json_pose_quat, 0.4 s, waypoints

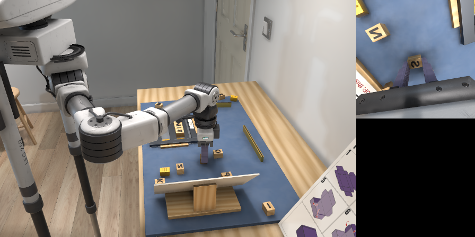R 663 14 37, 0 -1 -100, -13 99 -1, 29. Base. Camera 744 -839 677, -16 85 -50, 98 18 -3
{"arm": {"position": [0.663, 0.014, 0.037], "rotation": [0.001, 0.066, -0.998, 0.003], "gripper": 0.029}, "base": [0.000, 0.000, 0.000]}

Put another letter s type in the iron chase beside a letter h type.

{"arm": {"position": [0.662, 0.014, 0.048], "gripper": 0.023}}
